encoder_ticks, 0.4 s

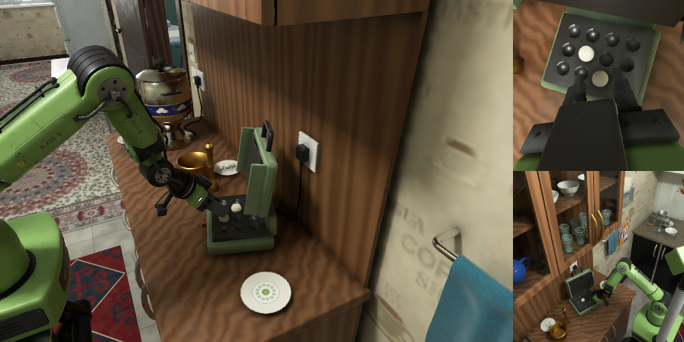R joints -1 53 22 118 21 -30 5, 511 103 103, 65 8 -76, 12 -99 0, 43. Torso joints 301. Camera 279 -627 682, 37 77 -52, 90 -44 -2
2034,2646,2296,3391,2286,1708,2107,43,301

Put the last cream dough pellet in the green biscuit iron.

2034,2473,2318,3563,2302,1722,2184,43,301
